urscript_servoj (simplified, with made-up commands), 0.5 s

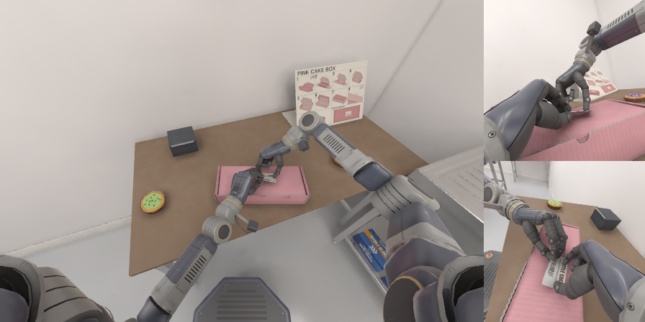R joints 32 64 -74 60 101 -83 -49, 503 -97 85, -35 8 -93, 21 98 0, 24, tips 15 20 124, 16 72 125, 6 44 74, -10 40 66, -21 39 60. L joints -28 -7 -5 94 37 6 -14, 476 -68 94, 59 -62 -52, -65 0 -76, 0, tips 15 -37 125, 21 -49 123, 4 -50 123, -10 -40 66, -21 -39 60. Torso joints 577. Base. Head 0 50. Camera 109 0 633, 64 0 -77, 0 -100 0
right: servoj([0.5542, 1.1231, -1.2842, 1.0485, 1.7640, -1.4409, -0.8503])
right: rq_move(192)
right: set_thumb([0.015, 0.020, 0.124])
right: set_index([0.016, 0.072, 0.125])
right: set_middle([0.006, 0.044, 0.074])
right: set_ring([-0.010, 0.040, 0.066])
right: set_little([-0.021, 0.039, 0.060])
left: servoj([-0.4939, -0.1135, -0.0868, 1.6475, 0.6488, 0.1015, -0.2450])
left: rq_move(255)
left: set_thumb([0.015, -0.037, 0.125])
left: set_index([0.021, -0.049, 0.123])
left: set_middle([0.004, -0.050, 0.123])
left: set_ring([-0.010, -0.040, 0.066])
left: set_little([-0.021, -0.039, 0.060])
set_torso([0.577])
set_base([0.000, 0.000, 0.0000])
set_head([-0.0012, 0.8741])

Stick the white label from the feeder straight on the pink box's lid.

right: servoj([0.5531, 1.1147, -1.2900, 1.0433, 1.7566, -1.4366, -0.8572])
right: rq_move(220)
right: set_thumb([0.016, 0.028, 0.123])
right: set_index([0.016, 0.066, 0.124])
right: set_middle([0.006, 0.044, 0.071])
right: set_ring([-0.010, 0.040, 0.063])
right: set_little([-0.021, 0.039, 0.057])
left: servoj([-0.4924, -0.1106, -0.0878, 1.6494, 0.6501, 0.0992, -0.2465])
left: rq_move(254)
left: set_thumb([0.017, -0.042, 0.124])
left: set_index([0.021, -0.053, 0.124])
left: set_middle([0.004, -0.053, 0.123])
set_base([0.000, 0.000, -0.0006])
set_head([0.0015, 0.8739])
